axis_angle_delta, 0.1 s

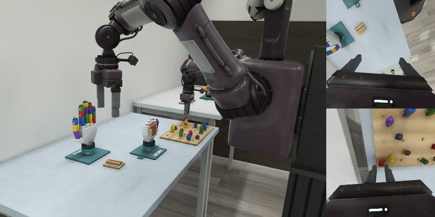R 578 -484 75, 0 0 -100, -17 99 0, 22. L 444 309 270, 0 0 -100, -91 41 0, 110. Base. Camera -105 860 466, 52 -82 -24, -84 -54 5

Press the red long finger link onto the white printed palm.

right position: 0.0 0.0 0.0; rotation: -0.70 -0.70 0.14 0.2
left position: 0.0 0.0 0.0
base: 0.0 0.0 0.0
